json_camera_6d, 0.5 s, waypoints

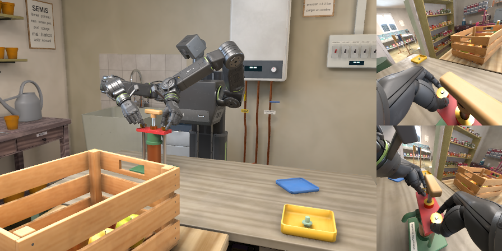R -188 -5 1366, 48 83 29, 29 17 -94, 10, tips 12 22 104, 13 53 105, 5 36 59, -8 34 53, -18 33 48. L -92 5 1316, -39 91 -14, -61 -14 78, 12, tips 13 -21 104, 13 -55 105, 6 -36 59, -8 -33 53, -17 -33 48. Base. Camera 1302, 1 -98 -20
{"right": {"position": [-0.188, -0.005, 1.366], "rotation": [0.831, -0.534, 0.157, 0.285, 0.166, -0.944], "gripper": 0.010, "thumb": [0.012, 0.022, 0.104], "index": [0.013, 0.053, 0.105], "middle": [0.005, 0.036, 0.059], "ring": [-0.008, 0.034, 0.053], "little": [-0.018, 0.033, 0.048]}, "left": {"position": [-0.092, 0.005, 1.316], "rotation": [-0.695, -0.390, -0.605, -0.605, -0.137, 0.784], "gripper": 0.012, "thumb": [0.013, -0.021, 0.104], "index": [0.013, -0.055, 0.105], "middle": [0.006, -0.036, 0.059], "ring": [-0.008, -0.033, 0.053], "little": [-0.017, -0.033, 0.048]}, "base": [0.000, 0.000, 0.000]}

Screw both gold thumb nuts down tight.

{"right": {"position": [-0.188, -0.006, 1.366], "rotation": [0.862, -0.462, -0.208, -0.144, 0.170, -0.975], "gripper": 0.000, "thumb": [0.015, 0.041, 0.098], "index": [0.016, 0.035, 0.099], "middle": [0.006, 0.036, 0.054], "ring": [-0.008, 0.034, 0.050], "little": [-0.017, 0.033, 0.045]}, "left": {"position": [-0.091, 0.005, 1.315], "rotation": [-0.846, -0.460, -0.269, -0.214, -0.169, 0.962], "gripper": 0.000, "thumb": [0.013, -0.029, 0.103], "index": [0.014, -0.046, 0.103], "middle": [0.006, -0.036, 0.054], "ring": [-0.008, -0.033, 0.050], "little": [-0.018, -0.033, 0.044]}, "base": [0.000, 0.000, 0.000]}
